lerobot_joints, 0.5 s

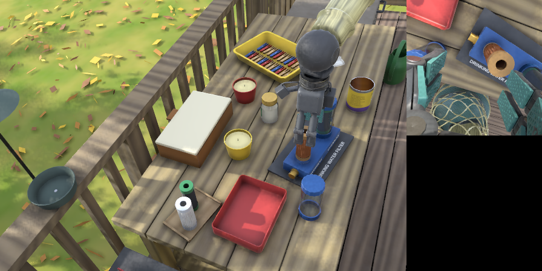R joints 151 47 31 114 -58 -71 -107, 644 -310 215, 0 0 -100, -53 -85 0, 79. Torso joints 407. Base. Camera 908 303 889, 0 -70 -71, -98 14 -14
{"j1.pos": 151.0, "j2.pos": 46.9, "j3.pos": 30.9, "j4.pos": 114.4, "j5.pos": -57.6, "j6.pos": -70.7, "j7.pos": -106.6, "grip.pos": 70, "t1.pos": 406.9, "forward.pos": 0.0, "left.pos": 0.0, "turn_left.pos": 0.0}

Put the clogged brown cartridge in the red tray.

{"j1.pos": 152.7, "j2.pos": 50.5, "j3.pos": 27.5, "j4.pos": 114.9, "j5.pos": -60.1, "j6.pos": -71.6, "j7.pos": -105.8, "grip.pos": 70, "t1.pos": 406.8, "forward.pos": 0.0, "left.pos": 0.0, "turn_left.pos": 0.0}
